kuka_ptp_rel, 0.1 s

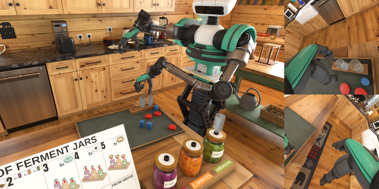R joints 93 64 -72 121 -110 89 -122, 432 -215 1271, 0 -1 -100, 100 -7 0, 96, tips 15 -12 123, 21 106 124, 4 106 125, -13 107 122, -28 104 102. L joints 39 16 -43 98 48 -79 -10, 439 -40 1068, -1 0 -100, -49 87 0, 50, tips 15 -14 124, 24 -79 125, 6 -79 125, -10 -40 66, -22 -39 59. Torso joints 420. Base. Camera 966 781 1547, -47 -75 -46, -85 53 1

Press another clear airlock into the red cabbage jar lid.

L: PTP_REL {A1 -0.31, A2 -0.29, A3 -0.40, A4 -0.78, A5 -0.39, A6 0.86, A7 -0.29}
L: GRIP(50.4)
